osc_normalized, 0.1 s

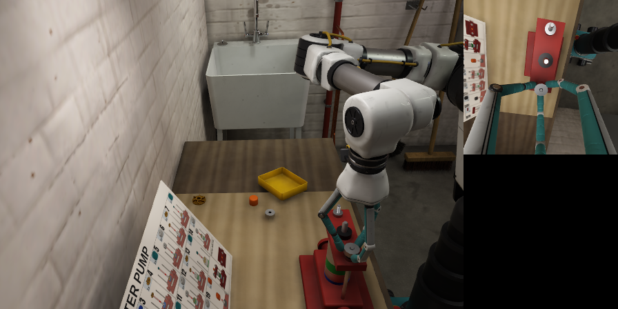R 381 226 223, -1 0 -100, -94 35 1, 23, tips 0 -18 199, 16 9 199, -16 8 199. Camera 560 731 788, 7 -83 -56, -100 -5 -5

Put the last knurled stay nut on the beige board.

[-0.003, -0.002, -0.004, -0.002, 0.001, 0.354, 0.90, 0.000, 0.000, 0.000, 0.000, 0.000, 0.000, 0.000, 0.000, 0.000]
